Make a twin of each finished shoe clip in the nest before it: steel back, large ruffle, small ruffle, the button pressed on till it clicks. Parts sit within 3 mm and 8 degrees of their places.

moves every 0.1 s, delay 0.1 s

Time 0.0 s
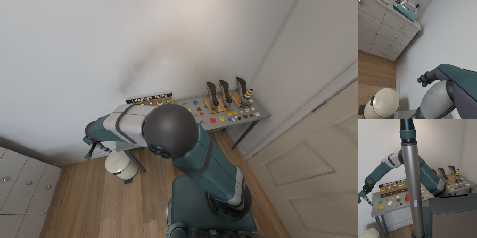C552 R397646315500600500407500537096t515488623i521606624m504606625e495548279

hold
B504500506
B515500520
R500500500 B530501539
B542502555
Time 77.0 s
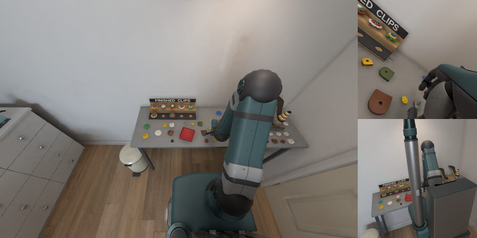C552 R565685367505598519523480595025t516519607i516575608m507544574e558552314

R558500485495509495500
R559500487495509495500
R559500489495509495500
R560499490495508496500
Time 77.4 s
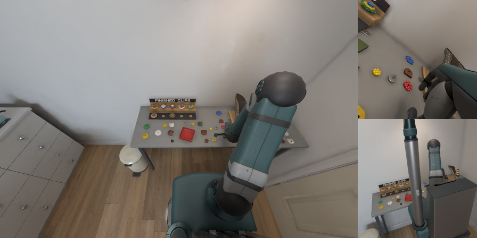C552 R589685362514598511533485593025t516519607i516575608m507544574e568551310

R560499492495508496500
R560499493495507496500
R559500495496506497500
R559500495496506497500
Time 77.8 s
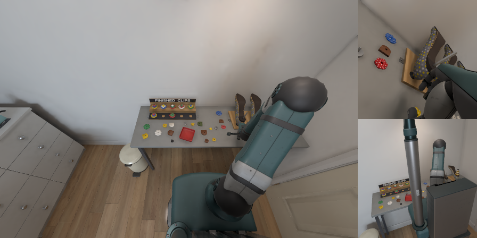C552 R612685358519598502542489590025t516519607i516575608m507544574e577553306

R559500496496506497500
R559500495497506498500
R559501495497506498500
R558503495498506498500
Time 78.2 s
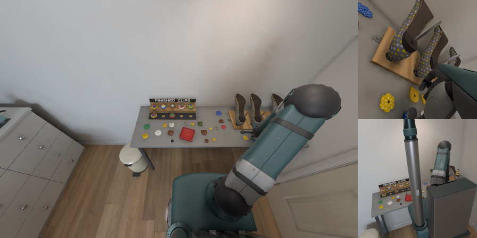C552 R636685357522597496550493586025t516519607i516575608m507544574e587557304

R553508495499506499500
R546514495499506499500
R533517495500504499500
R519516496
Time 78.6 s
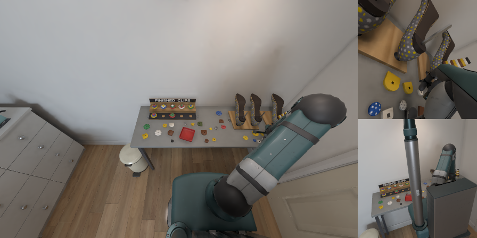C552 R657689355522597492557494582025t516519607i516575608m507544574e596566304

R508510498500501499500
hold
hold
hold
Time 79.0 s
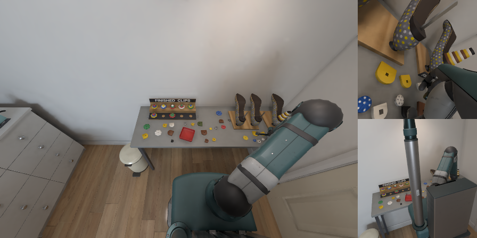C552 R660693354523597491558493581025t516519607i516575608m507544574e598568304

R498505500501499498500t501505500i501495500
R496510501502498496500
R495516502502497494500t500504500i501495500
R496518502502497494500i501495500
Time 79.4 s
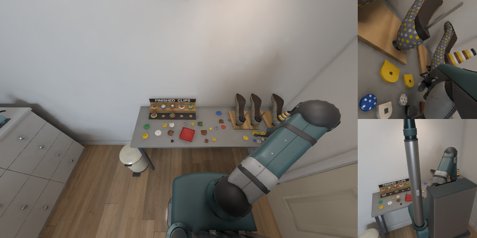C552 R659696355528596494555489583019t517523607i517570608m507544574e599571306

R497516501i500496500
R499511500t500502500
R500505500t501503500
R500502500t500501499i500498499
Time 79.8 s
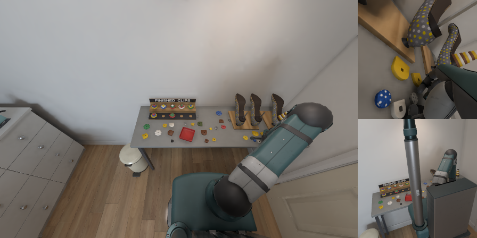C552 R658701355531595495554487583015t517525607i517567608m507544574e600574307

Rt501503499i501496498m500500498
Rt501505498i501494497m500500497
Rt501504501i500496501m500500501
Rt501503501i500497502
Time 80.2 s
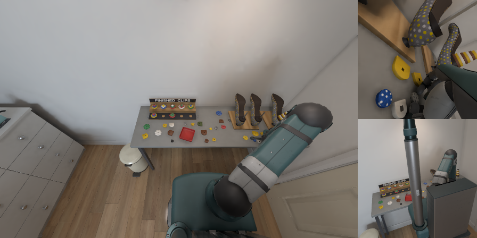C552 R658702355531595495554487583008t517529605i518562606m507544572e600575308

Rt500502501i500497502
Rt500498500i500499500
Rt500500499i500498498m500500499
Rt500502499i500497498m500500497
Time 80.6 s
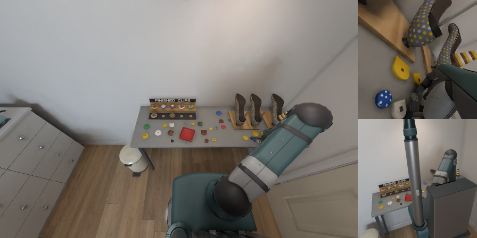C552 R658701355531595495554487583008t517529606i518561608m507544574e600575307

Rt501504499
Rm500500497
Ri501496498m500500497
Rt500502499i501495498m500500497
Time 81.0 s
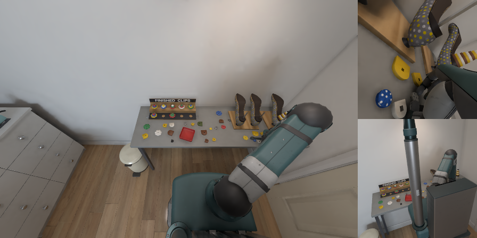C552 R658701355531595495554487583007t518531606i518562608m507544570e600575308

Rm500500497
hold
Rm500500497
hold
Rm500500497
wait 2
R500497500m500501498
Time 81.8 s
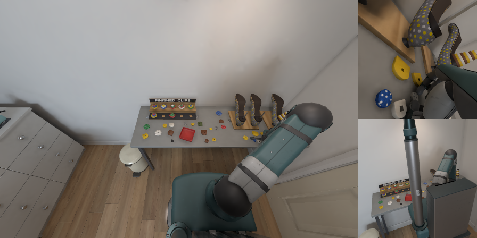C552 R658701355531595495554487583006t518531606i518562608m507544564e600575308

R500492500
R498483500500499500500
R494475501i501496498
R484468503500497500500t499500500i500497499m500500501
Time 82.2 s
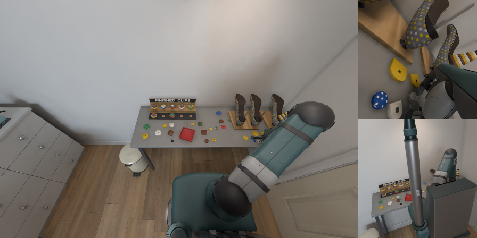C552 R658698355531595495553487584007t518531606i518561608m507545563e599572306

R472465506500496500500m500500503
R459473508501494501500m500499504
R450484510501493501500t500502499i501496499
R446494512501492501500
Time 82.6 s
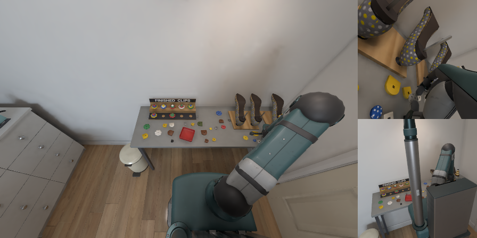C552 R645685358531595498548486587007t517531607i518560608m507544566e588558304

R445498512501491501500t500503498i501496498
R444500512501491501500i501495498m500501499
R444500512501490501500t500503498i501495497m500501498
R443501513501490502500i501494497
